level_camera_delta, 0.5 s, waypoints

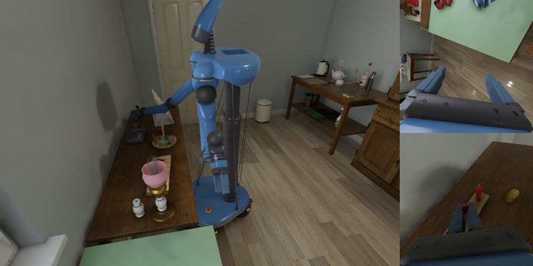R -681 857 1777, -59 63 50, 65 0 76, 13. L 64 638 605, 7 73 -67, -23 67 71, 94. Base. Camera 1668, -2 50 86, 100 5 0

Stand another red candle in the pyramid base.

R515427480501498500495 B500500500
